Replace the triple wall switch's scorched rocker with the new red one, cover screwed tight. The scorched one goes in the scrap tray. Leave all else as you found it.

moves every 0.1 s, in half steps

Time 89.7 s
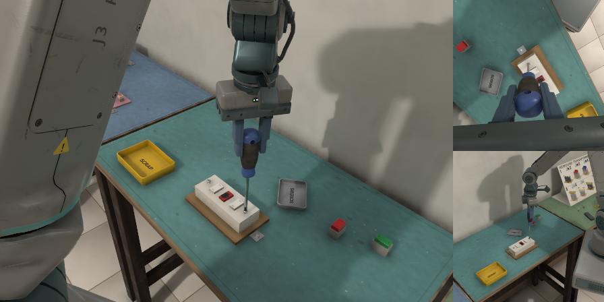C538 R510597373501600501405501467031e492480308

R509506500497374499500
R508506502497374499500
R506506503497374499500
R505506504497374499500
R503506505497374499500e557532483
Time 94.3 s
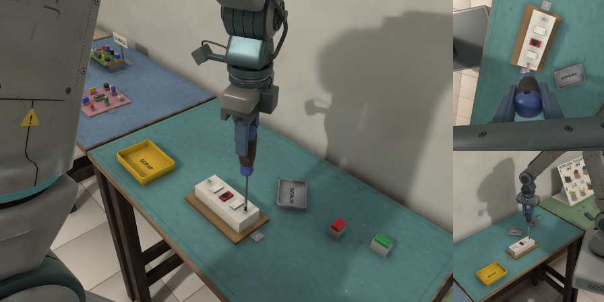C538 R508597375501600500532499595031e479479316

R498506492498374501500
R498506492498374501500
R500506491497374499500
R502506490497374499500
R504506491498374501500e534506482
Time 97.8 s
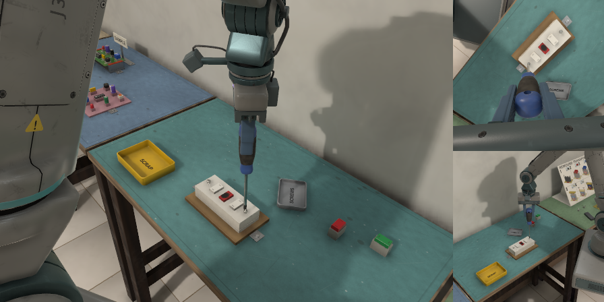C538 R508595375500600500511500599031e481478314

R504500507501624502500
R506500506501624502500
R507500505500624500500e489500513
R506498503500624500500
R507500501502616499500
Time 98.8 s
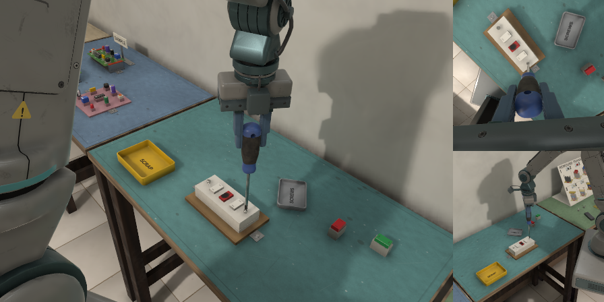C538 R510595376500600500599500513031e476479319

R498506501
R500512500
R500510500
hold
hold
R497506499500450500500
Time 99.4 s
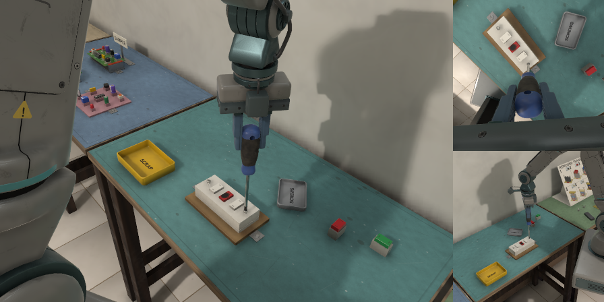C538 R510597376500600500599500512031e476479320

R495506498500402500500
R492506498500378500500
R494506497498376501500e526502484
R494506494498376501500
R495506491498376501500
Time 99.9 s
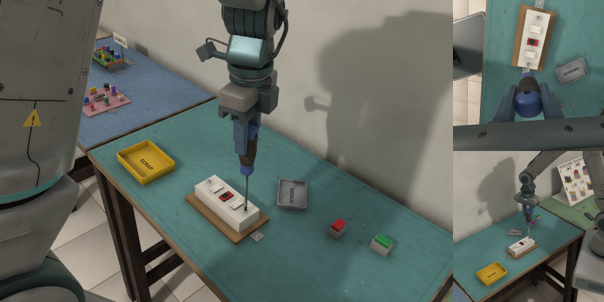C538 R508596375501600500544500590031e481479316

R495506491498374501500
R498506492498374501500
R500506491498376501500
R502506490498376501500e534506482
R502506492497376499500e535508481
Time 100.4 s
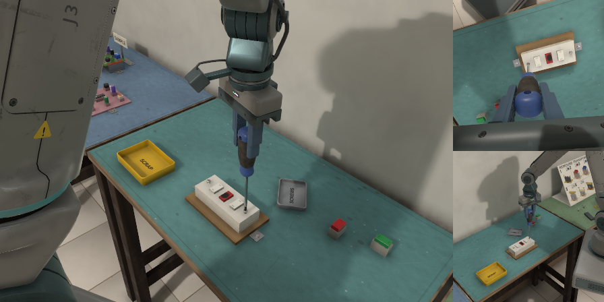C538 R508596373501600501439500579031e485479311

R505506493496376500500
R506506494496376500500
R508506494497374499500
R509506495498374501500e545516483
R508506498497376499500e550520483
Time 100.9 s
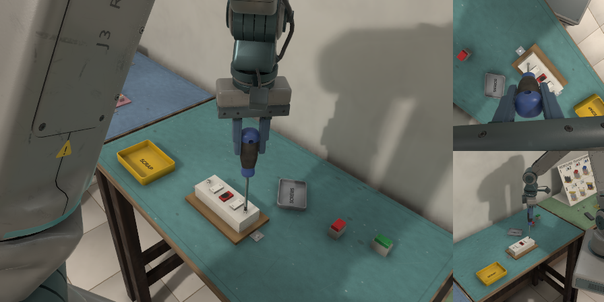C538 R510596372500600501402501480031e494481306

R507506501497376499500
R508506502497376499500
R508506502497376499500
R506506503497376499500
R505506504497376499500e559538483
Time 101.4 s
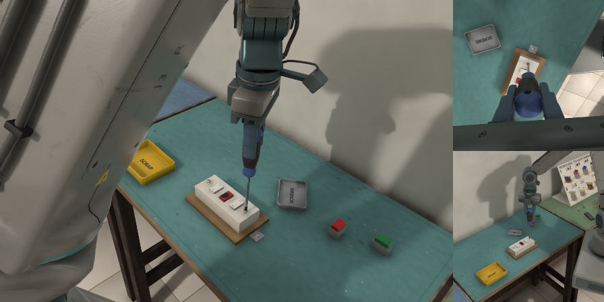C538 R511596373500600501473501404031e506487302

R503506505497374499500
R501506506498374501500
R501506506498384501500
R499506503500426500500
R500506500500470500500
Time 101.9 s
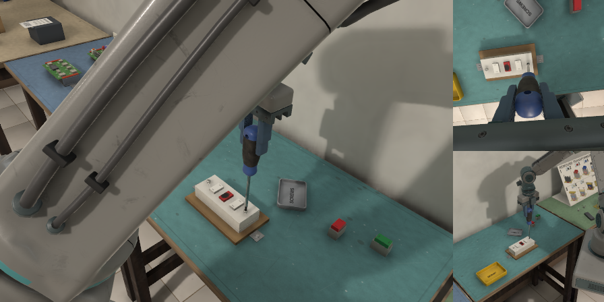C538 R512596375500600500565500424031e518496298

hold
hold
R500496500500500500505
R499486498
R500478500
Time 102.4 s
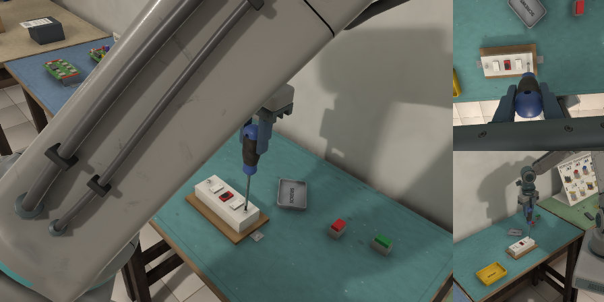C538 R511595375500600500567500426031e518495297

R497478504500506500500
R480480522500544500500
R461480546500584500500e458474549
R449486570500606500500e455480573
R448496586501610502500
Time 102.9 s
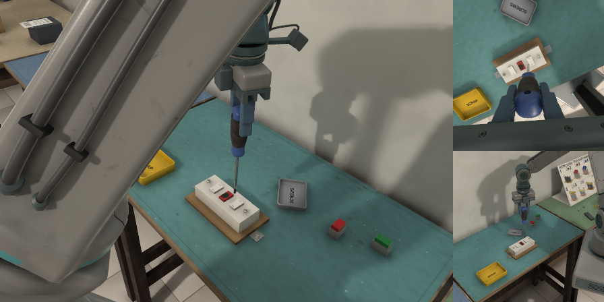C538 R505590383500600500523500403031e510491306

R451502591501610502500
R451502591500610500500
R448502591502610499500
R448504591503610501500
R450504590501610502500e458526579
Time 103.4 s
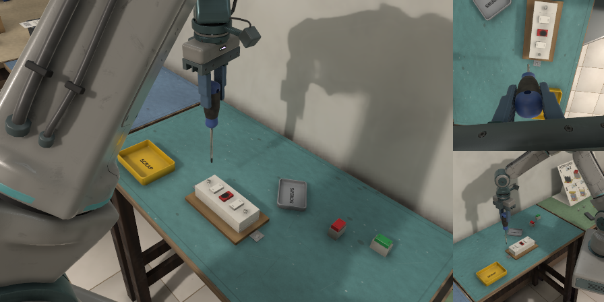C538 R492591407500600500431500427031e498493329

R451502591501610502500e458532579
R451502591500612500500e452534575
R450502590502612499500
R451506587503610501500
R455508587501608502500
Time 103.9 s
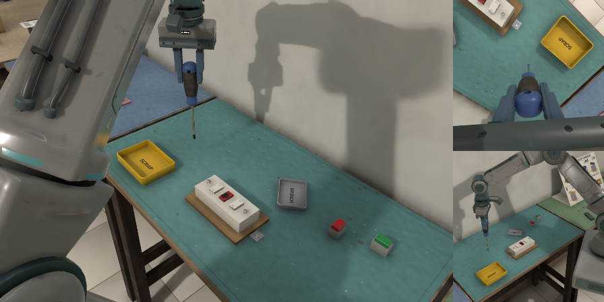C538 R479592431500600500402500519031e485502349

R468514589492606506500
R481520589486600512500
R499524575484584517500
R511524555486568521500
R517522545489562522500
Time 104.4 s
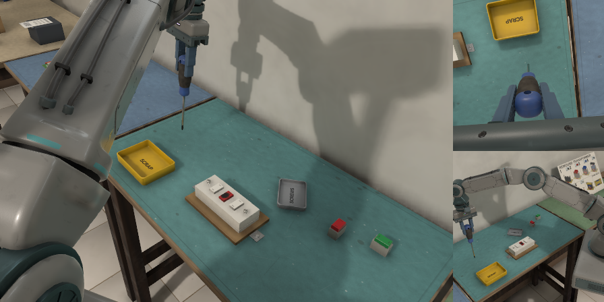C538 R475597451486599491446500584031e477527369

R522532541490570528500
R526546536492582536500
R527548522497582538500
R519540506502572533500
R507534496505564527500e579438452
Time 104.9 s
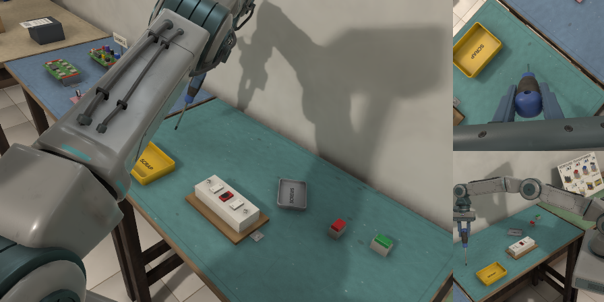C538 R480608458456590505511500599031e489541370

R510536493505552522500e565456456
R522536491504528512500e545486474
R534538487502508504500
R543550484499500498505
R550562483500500496505
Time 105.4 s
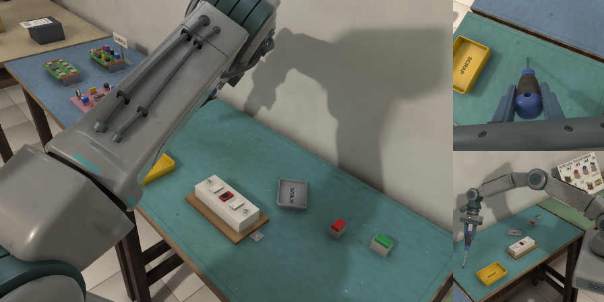C538 R487617455449584518534501594032e501539363

R545568487
R542564485
R537566485
R532570488
R525572491
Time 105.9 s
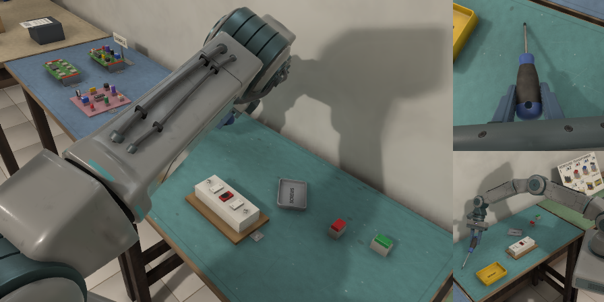C538 R497635452450585519534500594032e506549363

R519568492
R511554494
R505534497499500498519
R502516499
hold
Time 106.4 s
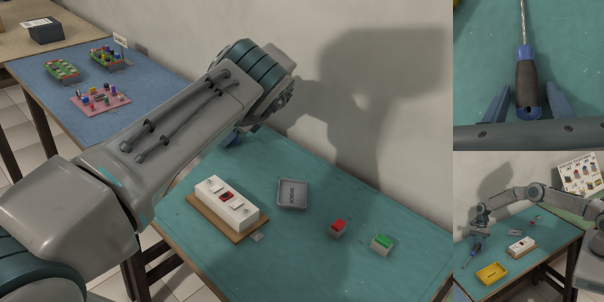C538 R500647450450585518534500594051e506558364

hold
hold
hold
hold
R506470499
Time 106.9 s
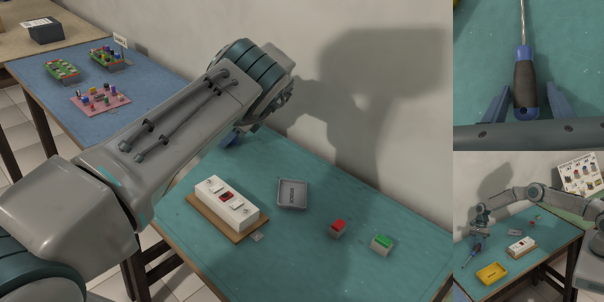C538 R500647450450585518534500594051e506558364

R511436494499500498500
R511410487497508490500
R505412475492518481518
R499430451491522478500
R496454425488522477500e483372455
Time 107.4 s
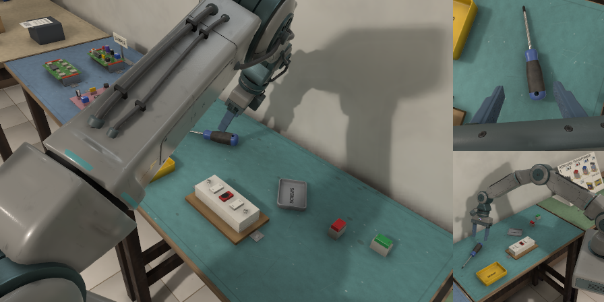C538 R501627443464591519546500589069e505533359

R499480399486524478500e477382451
R496494382486524478500
R493502375484522479500
R492502373484522479500
R493504375483522480500
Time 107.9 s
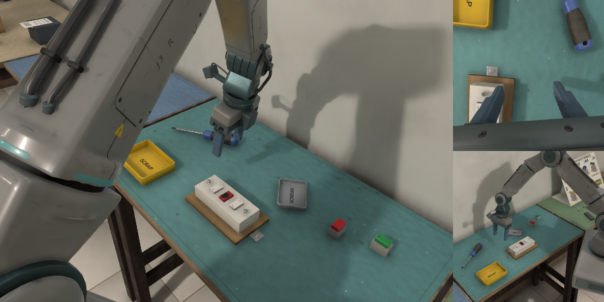C538 R501626412487598512563499577069e495506347

R493504375481522481500
R492506378482522483500
R493508388483520484500
R494506429488512490500
hold
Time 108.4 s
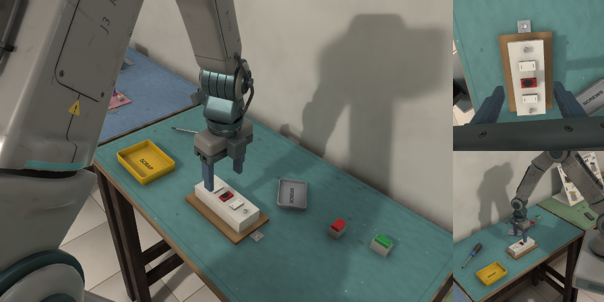C538 R499627387500600501575499566069e481494342

R501502497
R501502502498500501500
R500506500
R504538495
R511568490498502501500e528542532
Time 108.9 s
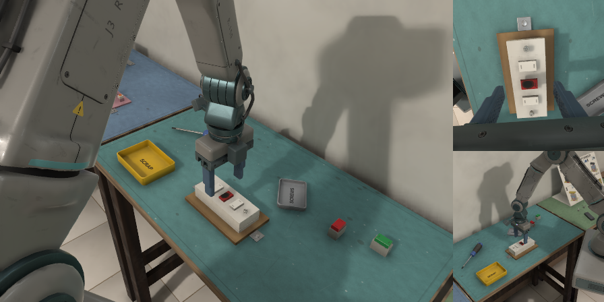C538 R500632386500600500575500566069e481496344

R509568491e527544533
R504546495500500500497e515530524
R499528498e507520517
R500520500e506514511
R501512502e504510507
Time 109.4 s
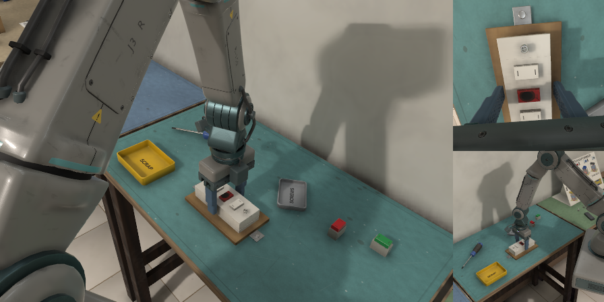C538 R501642385500600500575500566069e486504350

R500506500e502504504
Re501502502
R500500500500500500497
hold
R500500500500500500497
